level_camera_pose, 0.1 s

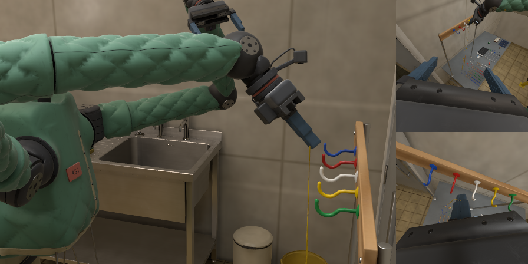R 213 265 814, 65 73 -20, 12 -36 -92, 0. L 65 111 1301, 35 49 -80, -94 20 -29, 110. Camera 1837, 0 29 96, 100 0 0
R553566453565573480512464408000 L516528575535549420406520471110

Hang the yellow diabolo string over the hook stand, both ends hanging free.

R552566448565573480512464408000 L517528575535549420406520471110
